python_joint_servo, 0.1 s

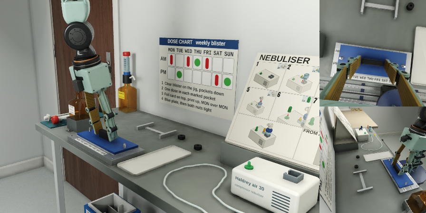R joints -38 48 124 -106 8 144, 594 385 61, 22 0 -97, 0 -100 0, 84. Torso joints 219. Camera 49 -508 408, 65 72 -24, 74 -67 0
arm.servo_j([-0.667, 0.835, 2.167, -1.853, 0.143, 2.515])
arm.gripper.move(0.084)
torso.move(0.219)

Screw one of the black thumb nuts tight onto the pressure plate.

arm.servo_j([-0.667, 0.833, 2.168, -1.840, 0.143, 2.502])
